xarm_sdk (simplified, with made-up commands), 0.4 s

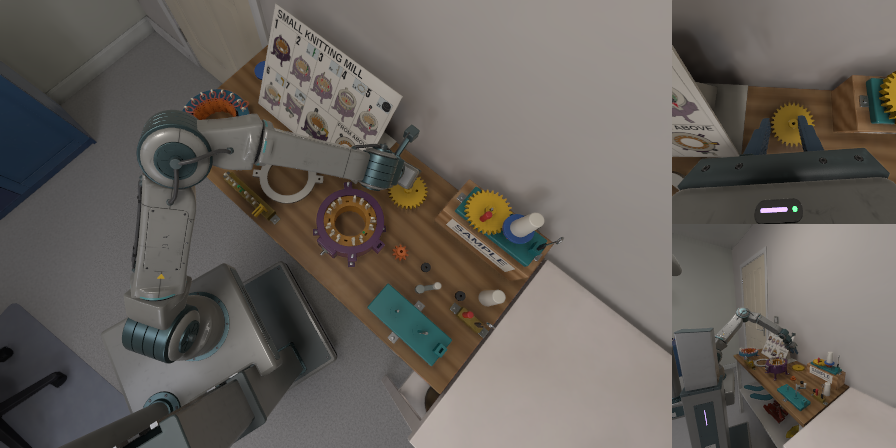R 126 -646 150, 13 -55 -83, -92 -38 11, 39. Base. Camera -108 -324 937, 24 -12 -96, -51 -86 -2
arm.set_servo_cartesian([126.2, -646.0, 149.8, 172.7, -33.5, -63.3])
arm.set_gripper_position(302)
base.move(0.0, 0.0, 0.0)

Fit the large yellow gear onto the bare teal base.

arm.set_servo_cartesian([106.3, -657.6, 122.3, 178.0, -34.3, -65.8])
base.move(-0.2, 0.0, 0.0)
